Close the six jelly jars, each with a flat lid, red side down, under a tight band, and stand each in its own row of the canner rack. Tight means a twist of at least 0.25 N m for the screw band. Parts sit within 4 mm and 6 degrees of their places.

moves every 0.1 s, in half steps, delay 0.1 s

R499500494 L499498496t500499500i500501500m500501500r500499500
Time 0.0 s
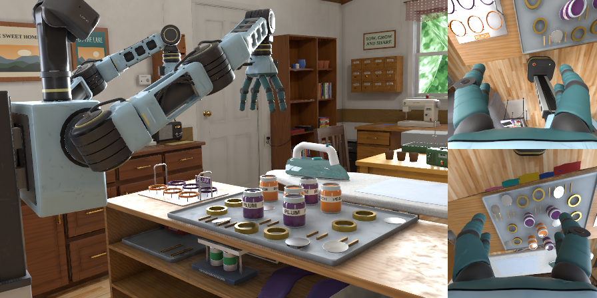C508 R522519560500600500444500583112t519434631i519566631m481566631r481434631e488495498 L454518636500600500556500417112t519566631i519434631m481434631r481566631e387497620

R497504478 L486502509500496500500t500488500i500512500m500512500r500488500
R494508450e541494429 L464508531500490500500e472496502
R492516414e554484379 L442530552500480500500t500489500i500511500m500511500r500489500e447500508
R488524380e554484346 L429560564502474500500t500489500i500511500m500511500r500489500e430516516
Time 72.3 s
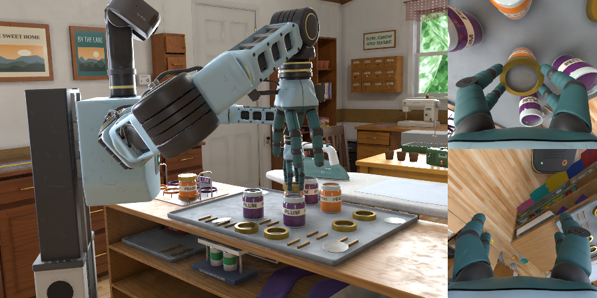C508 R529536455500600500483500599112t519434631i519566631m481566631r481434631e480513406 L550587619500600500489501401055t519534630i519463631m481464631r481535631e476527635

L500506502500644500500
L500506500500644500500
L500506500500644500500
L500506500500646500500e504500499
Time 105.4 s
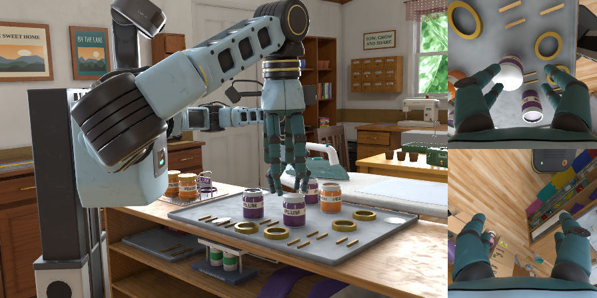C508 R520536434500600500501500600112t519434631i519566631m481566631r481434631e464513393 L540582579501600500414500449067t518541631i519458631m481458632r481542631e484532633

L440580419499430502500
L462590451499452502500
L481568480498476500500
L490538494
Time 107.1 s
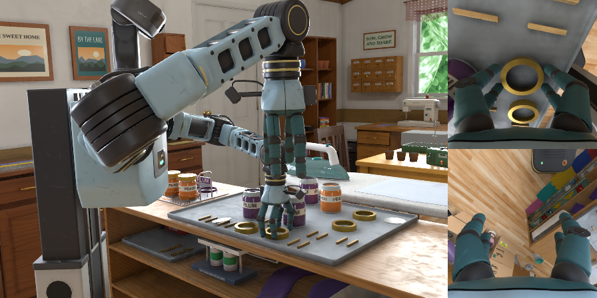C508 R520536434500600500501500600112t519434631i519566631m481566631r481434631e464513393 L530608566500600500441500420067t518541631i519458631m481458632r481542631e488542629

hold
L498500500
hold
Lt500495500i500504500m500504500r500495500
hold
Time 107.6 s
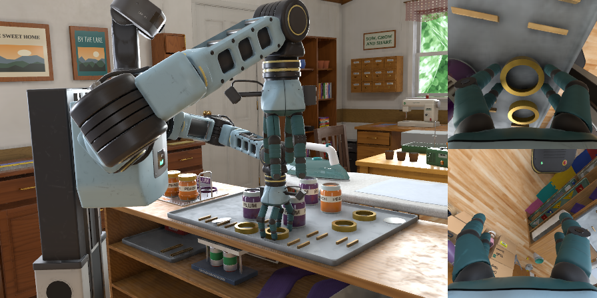C508 R520536434500600500501500600112t519434631i519566631m481566631r481434631e464513393 L530608566500600500441500420067t518541631i519458631m481458632r481542631e488542629

Li500504500
Lt500499500i500505500m500499500r500495500
Lt500495499i500507499m500507499r500493499
Lt500484497i500524495m500524495r500476495
Lt500474493i500539488m500540488r500462488
Lt500471492i500543485m500544485r500457485
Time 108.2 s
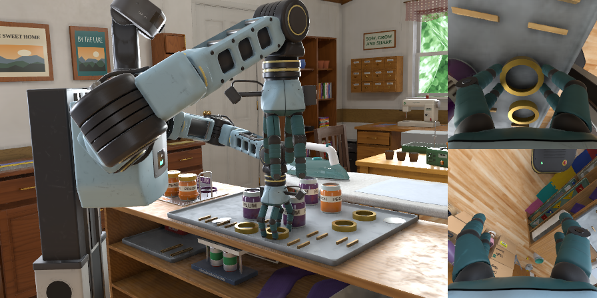C508 R520536434500600500501500600112t519434631i519566631m481566631r481434631e464513393 L530608566500600500441500420057t519536631i519462631m481462631r481536631e488542629

L498486500500498500500
L498460500500494500500
L498422500500474500500t499474493
L499384504500446500500e500462508
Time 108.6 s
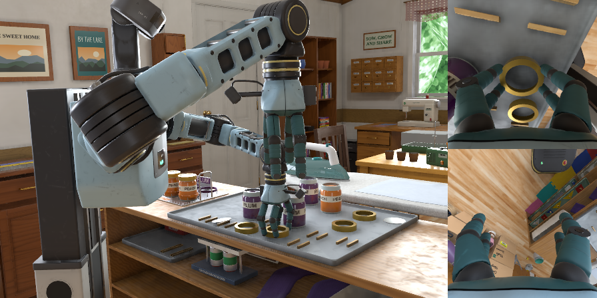C508 R520536434500600500501500600112t519434631i519566631m481566631r481434631e464513393 L530606566500600500442500419054t519534630i519463631m481463631r481535631e488541629

L508358515500418500500e503450505
L520348532500404500500e498448509
L540362558500396502500e497452507
L560388589500396502500
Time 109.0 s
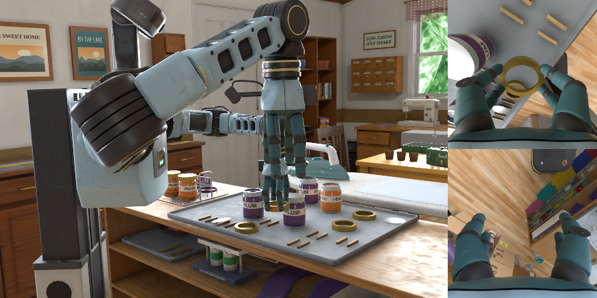C508 R520536434500600500501500600112t519434631i519566631m481566631r481434631e464513393 L531586568501600500475500403054t519534630i519464631m481463631r481535631e487534631

L571422603500402502500
L572452604500414500500
L554476582500434500500
L530490550
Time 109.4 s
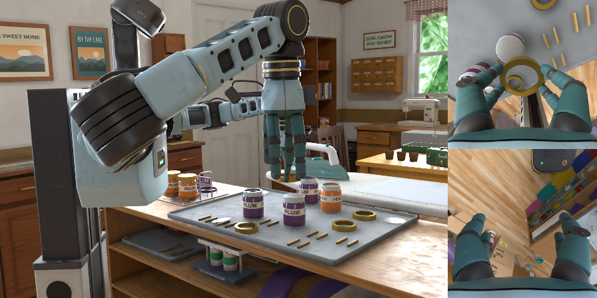C508 R520536434500600500501500600112t519434631i519566631m481566631r481434631e464513393 L542570583500600499531499405054t519534630i519464631m481463631r481535631e485529633

L511496522
hold
L498498500502498500500
hold
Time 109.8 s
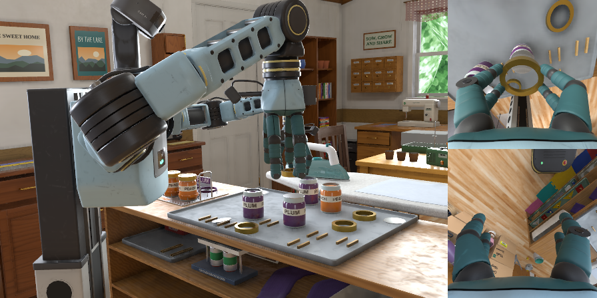C508 R520536434500600500501500600112t519434631i519566631m481566631r481434631e464513393 L546569589500600499546499411054t519534630i519464631m481463631r481535631e485529633

hold
hold
L500530500
L500562500
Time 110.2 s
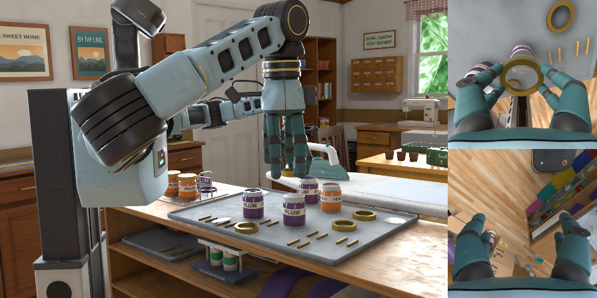C508 R520536434500600500501500600112t519434631i519566631m481566631r481434631e464513393 L546569589500600500547500412054t519534630i519464631m481463631r481535631e485529633

L500586500
L498590500
L498572500
L496550501500502498500
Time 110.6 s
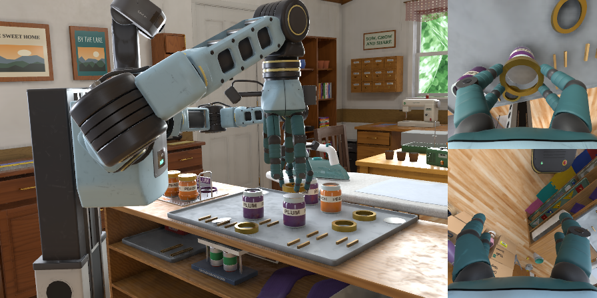C508 R520536434500600500501500600112t519434631i519566631m481566631r481434631e464513393 L547583589499600500547500412054t519534630i519464631m481463631r481535631e485532633

L498524500501510498500
L496510499500522498500
L498504500500544500500e502494500
L498504500500568500500
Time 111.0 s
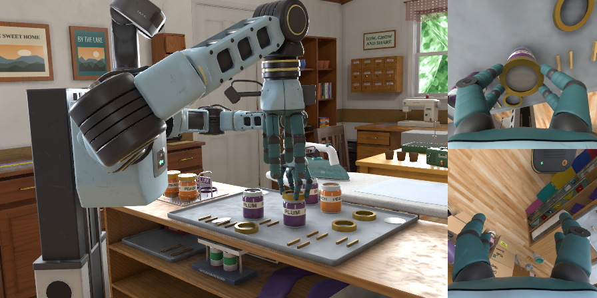C508 R520536434500600500501500600112t519434631i519566631m481566631r481434631e464513393 L547587589500600500540500409054t519534630i519463631m481463631r481535631e484534633

L498506500500598500500
L498506500500620500500
L498506500500636500500
L498506500500642500500
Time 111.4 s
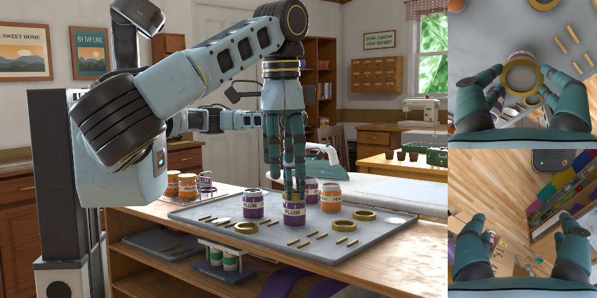C508 R520536434500600500501500600112t519434631i519566631m481566631r481434631e464513393 L546587589500600500487500401054t519534630i519464631m481463631r481535631e484533633

L498506500500644500500e502494500
L500506500500644500500i501542485m501542485r501459485
L500506500500644500500
L500506500500644500500
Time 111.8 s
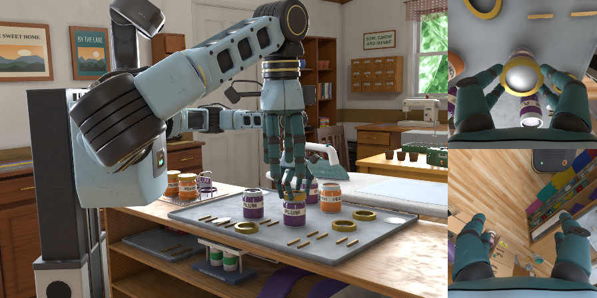C508 R520536434500600500501500600112t519434631i519566631m481566631r481434631e464513393 L546587589500600500419500442054t519534630i519464631m481463631r481535631e484533633

L500506500500644500500
L500506500500644500500
L500506500500646500500i501542485m501542485r501459484
L500506500500646500500e500498500
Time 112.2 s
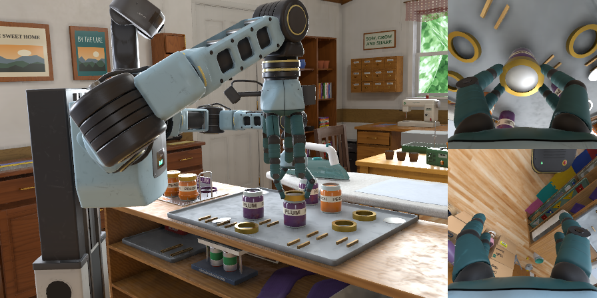C508 R520536434500600500501500600112t519434631i519566631m481566631r481434631e464513393 L546587589500600500402500519054t519534630i519464631m481463631r481535631e484533633

L500506500500644500500
L500506500500644500500i501542484m501542485r501459484
L498506499500644502500i501542485m501542485r501459484
L498506499500644502500i501542485m501542485r501459484e502494500
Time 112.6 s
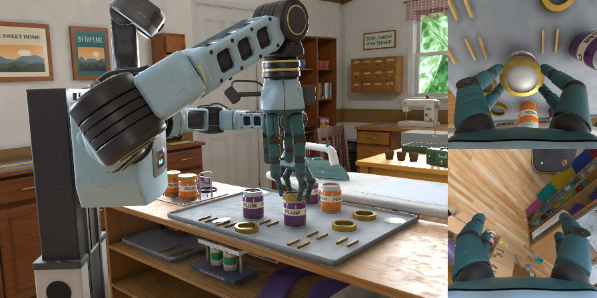C508 R520536434500600500501500600112t519434631i519566631m481566631r481434631e464513393 L547587589501600500448500585054t519534630i519464631m481463631r481535631e484533633

L498506499500644500500i501542485m501542485r501459484
L498506499500644500500i501542485m501542485r501459484
L498506499500646500500i501542485m501542485r501459484
L498506499500646500500i501542485m501542485r501459484
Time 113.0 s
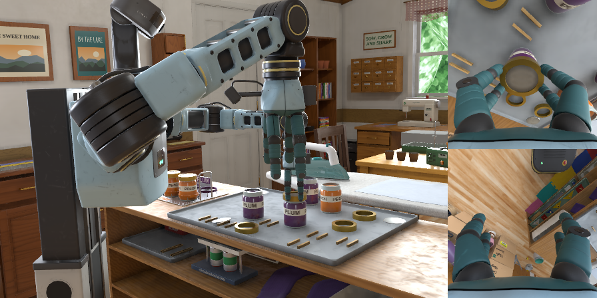C508 R520536434500600500501500600112t519434631i519566631m481566631r481434631e464513393 L547588589501600500526500596054t519534630i519464631m481463631r481535631e484532633

L496506499500646500500i501542485m501542485r501459484
L496506501500644500500i501542485m501542485r501459484
L496506501502644500500i501542485m501542485r501459484e502494500
L496506501502642500500i502542485m502542485r502459484
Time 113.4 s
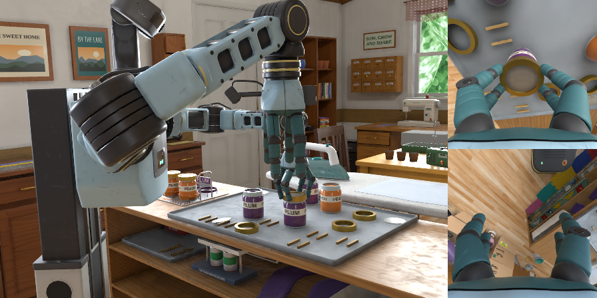C508 R520536434500600500501500600112t519434631i519566631m481566631r481434631e464513393 L547588589500600500589500546054t519534630i519464631m481463631r481535631e484533633

L496506501502630500500i502542485m502542485r502459484
L496506501500610500500i502542485m502542485r502459484
L497506503500574500500i502542485m502542485r502459484
Li502542485m502542485r502459484
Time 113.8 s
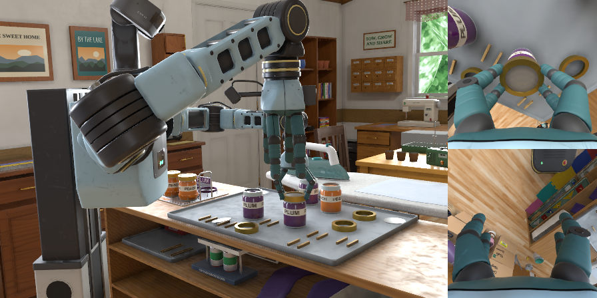C508 R520536434500600500501500600112t519434631i519566631m481566631r481434631e464513393 L547588588500600500597500477054t519534630i519464631m481463631r481535631e484532633

Li502542485m502542485r502459484
Li502542485m502542485r502459484
Li502542485m502542485r502459484
Li502542485m502542485r502459484
L499504502t499486498i501523496m501523496r501478495
L498500500t500501500i500501500m500501500r500501500
Lt500502500i500498500m500498500r500502500
Lt500504500i500496500m500496500r500504500
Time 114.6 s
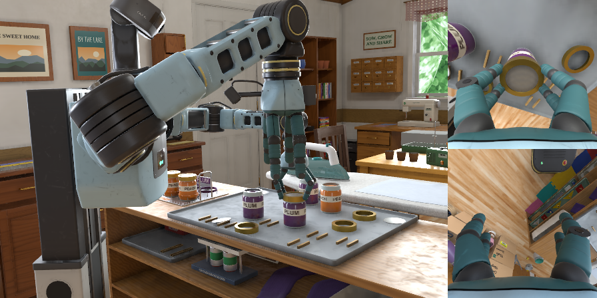C508 R520536434500600500501500600112t519434631i519566631m481566631r481434631e464513393 L547588588500600500594500467056t519535630i519463631m481463631r481536631e484532633

L500500500500496500500t500506500i500494500m500494500r500506500
L500500500500490500500t500507500i500494500m500494500r500506500
L498498500500472500500t499504500i500497500m500496500r500504500
L498498500500448500500t499501501m500499500
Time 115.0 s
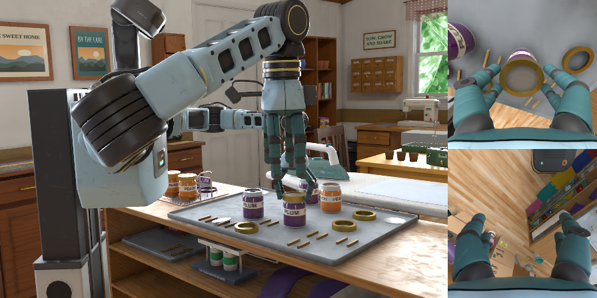C508 R520536434500600500501500600112t519434631i519566631m481566631r481434631e464513393 L547588588500600500595500469067t519542630i519458631m481457631r481541631e484532633

L498498500500420500500i500501500m500501500
L498498500500392500500r500499500
L498500500500372500500e500498500
L498500500500362500500
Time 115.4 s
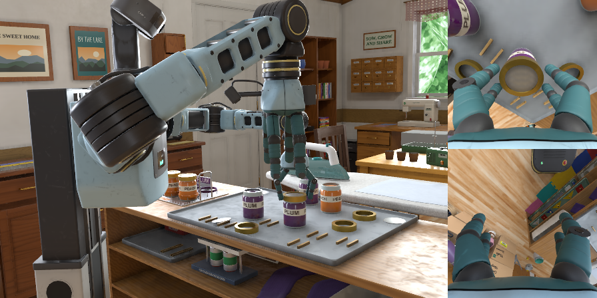C508 R520536434500600500501500600112t519434631i519566631m481566631r481434631e464513393 L547588588500600500600500507069t518543631i519457631m481456631r481543631e484532633

L498500500500360500500
L498500499500358500500
L498498499500358500500
L498498500500358500500e500502500
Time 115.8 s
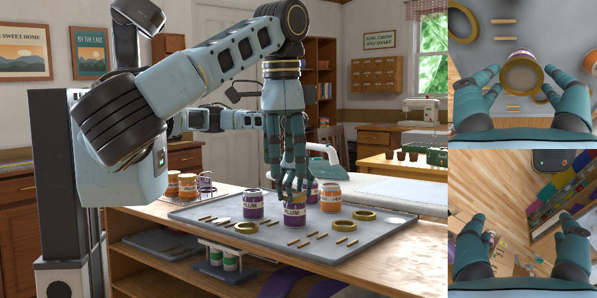C508 R520536434500600500501500600112t519434631i519566631m481566631r481434631e464513393 L547588588500600500565500576069t518543631i519457631m481457631r481542631e484532633

L498498500498358500500
L498500500498358500500
L498500500500358500500
L498500500500358500500e500500500
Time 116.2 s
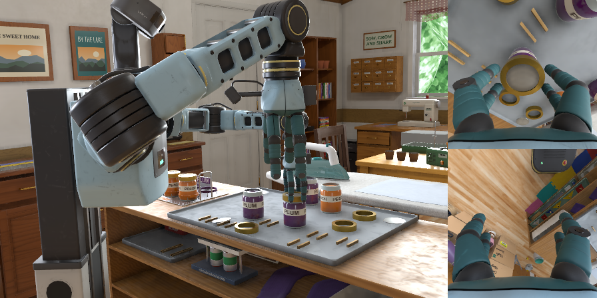C508 R520536434500600500501500600112t519434631i519566631m481566631r481434631e464513393 L547588588500600500489500599069t518543631i519457631m481457631r481542631e484533633

L498498500500360500500
L498498500500358500500
L496500501500366500500
L498500500500380500500e500500500
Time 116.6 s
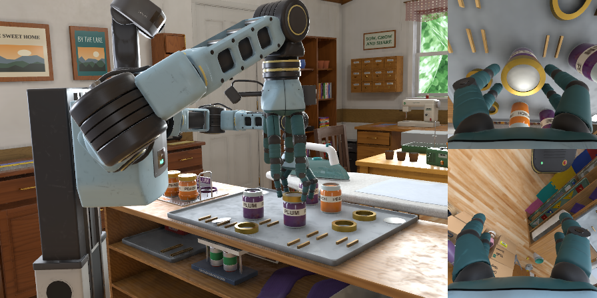C508 R520536434500600500501500600112t519434631i519566631m481566631r481434631e464513393 L547588588500600500420500560069t518543631i519457631m481457631r481542631e485533633

L498498500500410498500
L498498500500446498500
hold
hold
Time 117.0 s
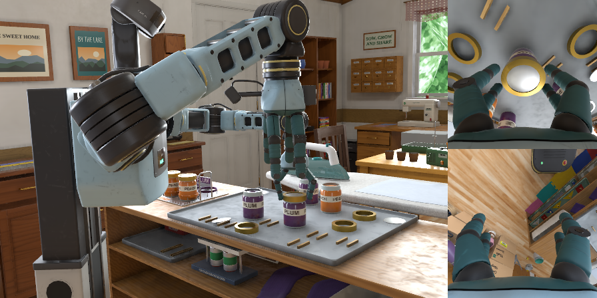C508 R520536434500600500501500600112t519434631i519566631m481566631r481434631e464513393 L547588588500600500400500507069t518543631i519457631m481457631r481542631e484533633

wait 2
L498498500t500495500i500505500m500505500r500495500
L496496499
Li500505500m500505500r500495500
Lt500501500i500505500m500505500r500495500
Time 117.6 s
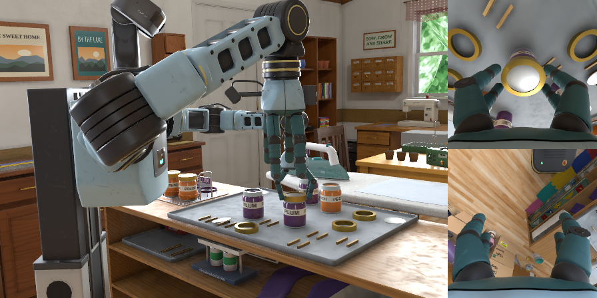C508 R520536434500600500501500600112t519434631i519566631m481566631r481434631e464513393 L547588588500600500400500504063t518540631i519460631m481460631r481540631e484533633

Li500505500m500505500r500499500
Lt500499500i500501500m500501500r500499500
L498500500t500487499i500517498m500517498r500482498
L498504500500504500500t500476495i500533491m500533491r500466491
L498508500500526500500t500470492i500543484m500544484r500455484
L498514500500556500500i500543484
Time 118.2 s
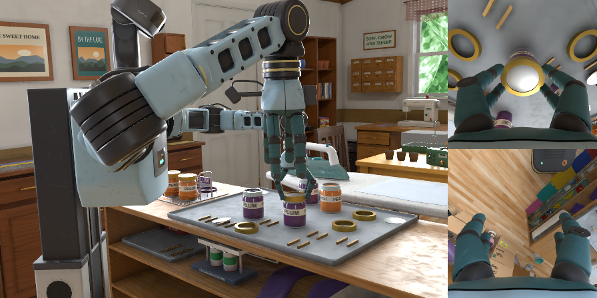C508 R520536434500600500501500600112t519434631i519566631m481566631r481434631e464513393 L547588588500600500400500505056t518537631i519464631m481463631r481537631e484533633

L498518500500586500500
L498522500500606502500
L500524500500618502500e505502497
L500522500500624502500e505500497
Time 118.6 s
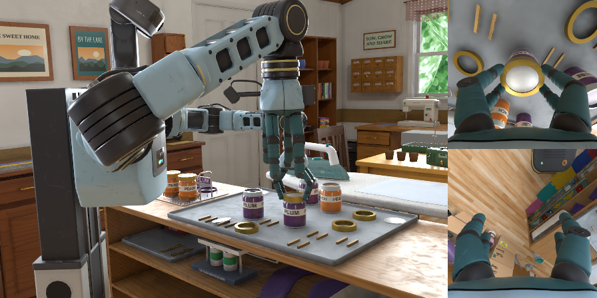C508 R520536434500600500501500600112t519434631i519566631m481566631r481434631e464513393 L546588588501600500410501543054t519535630i519465631m481464631r481535631e484533633

L500522500500624502500e500502500
L499522502500624502500e500502500
L500522502500624502500
L500522500500626502500
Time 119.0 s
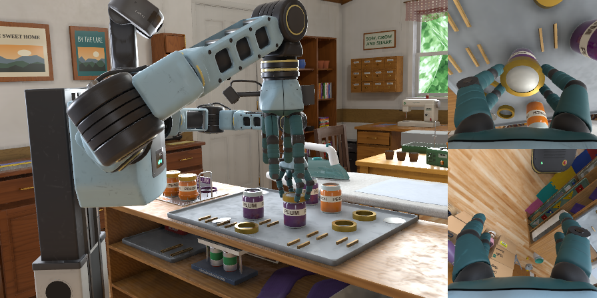C508 R520536434500600500501500600112t519434631i519566631m481566631r481434631e464513393 L547588588501600500458501591054t519536630i519465631m481464631r481536631e484533633

L500522500500626502500
L500522500500624502500
L500522500500616502500
L500522500500608500500
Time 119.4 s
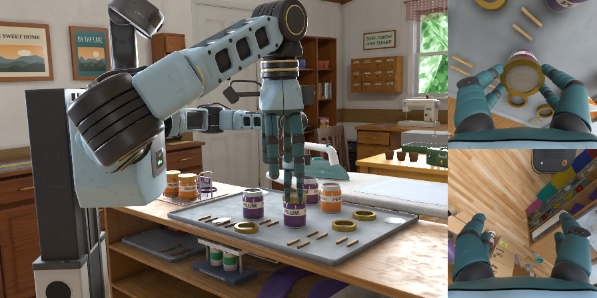C508 R520536434500600500501500600112t519434631i519566631m481566631r481434631e464513393 L547588588500600499527500596054t519536630i519465631m481464631r481536631e484533633

L500522500500598500500e500500500
L498522500500594500500e500500500
L500522500502590501500e500500500
L500522500502590501500e500502500
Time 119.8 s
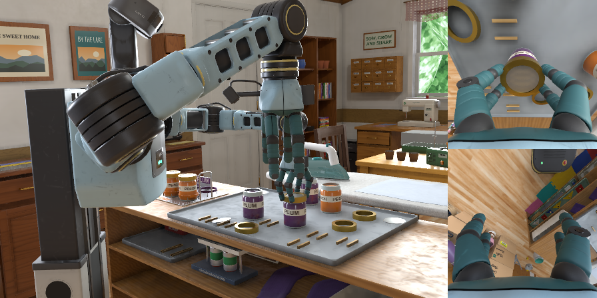C508 R520536434500600500501500600112t519434631i519566631m481566631r481434631e464513393 L547589588500600499576500565054t519536630i519465631m481464631r481536631e484532633

L500522500502590500500
L498522500500590500500
L497522503500590500500
L501502504500480500500
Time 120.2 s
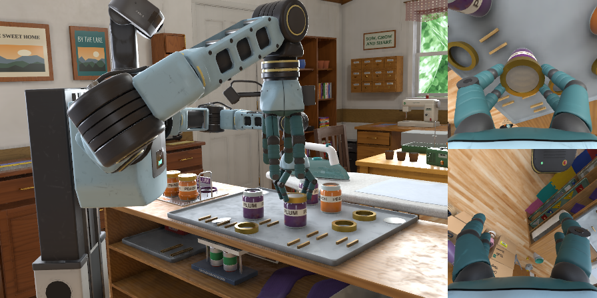C508 R520536433500600500501500600112t519434631i519566631m481566631r481434631e464513393 L547589588500600500598500521054t519536630i519465631m481464631r481536631e485532633

hold
hold
hold
hold
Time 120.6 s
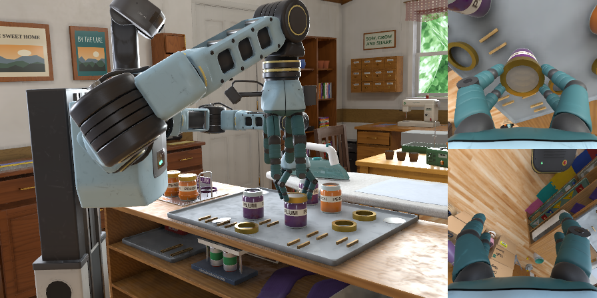C508 R520536434500600500501500600112t519434631i519566631m481566631r481434631e464513393 L547588588500600499596501528054t519536630i519465631m481464631r481536631e485533633

L497470503500492500500
L495434505500480500500
L491388514500458498500
L478362528500436498500e483458514
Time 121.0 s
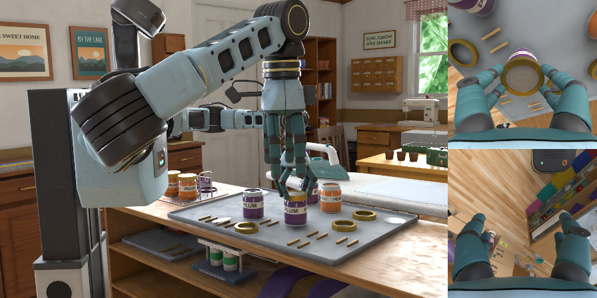C508 R520536434500600500501500600112t519434631i519566631m481566631r481434631e464513393 L547585588500600499594501533054t519536630i519465631m481464631r481536631e485532633

L457364555500422500500e456458525
L438382584500416500500
L423416610500414502500
L414442625500414502500
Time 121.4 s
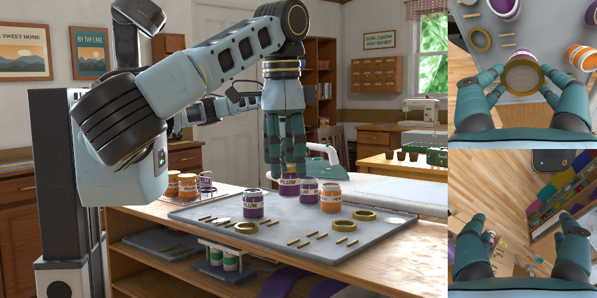C508 R520536434500600500501500600112t519434631i519566631m481566631r481434631e464513393 L542564596501600499575500566054t519536630i519465631m481464631r481536631e478525637

L410466634500412502500
L406480635500414502500
L405490637500412502500
L405496637500414502500
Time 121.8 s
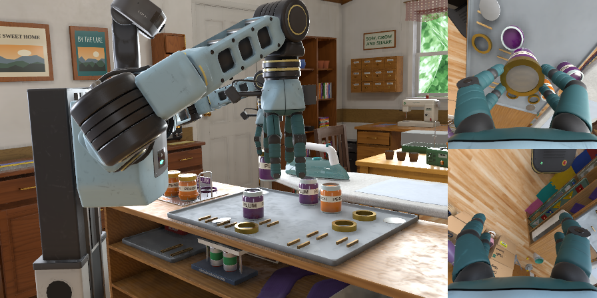C508 R520536434500600500501500600112t519434631i519566631m481566631r481434631e464513393 L529557617501600499534500594054t519536630i519465631m481464631r481536631e459525643

L405496637500414502500
L405496637502414501500e401508496
L405496637502412501500e411510490
L405498637502412501500
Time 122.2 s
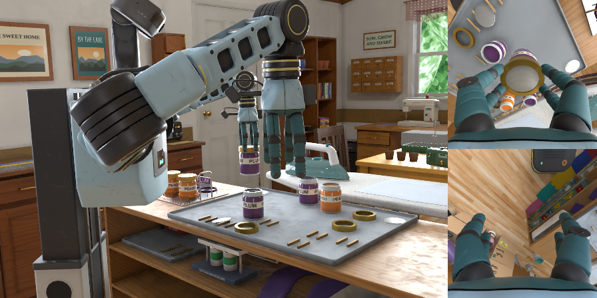C508 R520536434500600500501500600112t519434631i519566631m481566631r481434631e464513393 L514557640501600499486501599054t519536630i519465631m481464631r481536631e440525644

L402500636500412502500e430490483
L402498636500414500500e441472483
L404496635500414500500e451456483
L405494637502414501500
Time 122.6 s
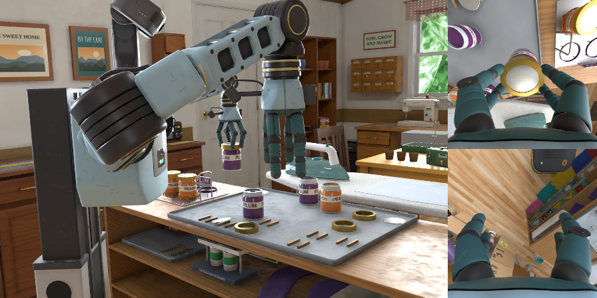C508 R520536434500600500501500600112t519434631i519566631m481566631r481434631e464513393 L499557663501600499440501580054t519536630i519465631m481464631r481536631e428525642

L405494637502412501500
L406494635502414501500
L415496620502422501500
L427496599502436501500
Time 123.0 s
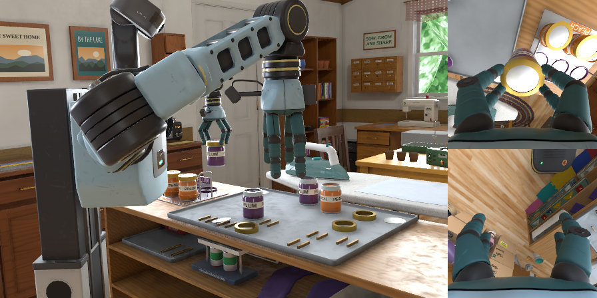C508 R520536434500600500501500600112t519434631i519566631m481566631r481434631e464513393 L484557686501600499410501543054t519536630i519465631m481464631r481536631e424520641

L451496563504458501500
hold
hold
hold
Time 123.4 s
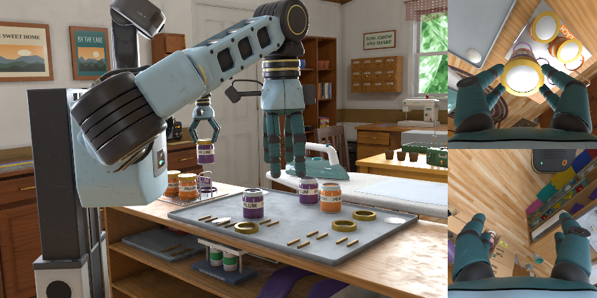C508 R520536435500600500501500600112t519434631i519566631m481566631r481434631e464513393 L475557699501600499401501515054t519536630i519465631m481464631r481536631e427519641

L498496499
hold
L500510500
L504536499
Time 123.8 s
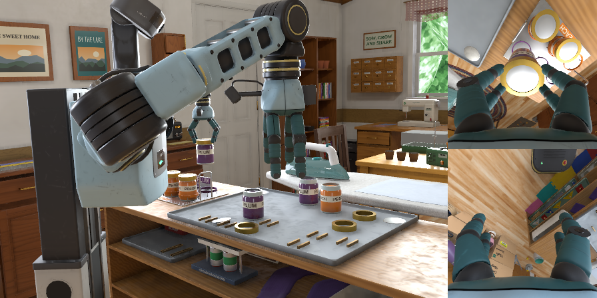C508 R520536434500600500501500600112t519434631i519566631m481566631r481434631e464513393 L475557699501600500401500514054t519536630i519465631m481464631r481536631e427519641

L506566499500500502500
L503592497
L500600498
L497596497
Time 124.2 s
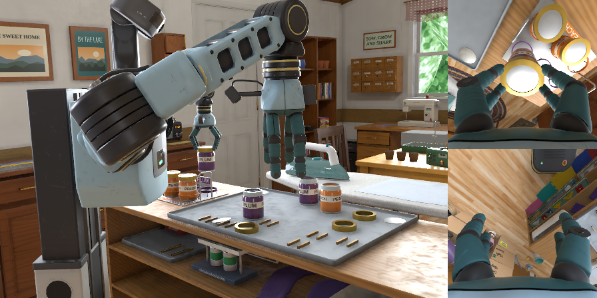C508 R520536434500600500501500600112t519434631i519566631m481566631r481434631e464513393 L476567700499600500401499514054t519536630i519465631m481464631r481536631e427520641

L495576497
L495552497
L497536497
L497530497
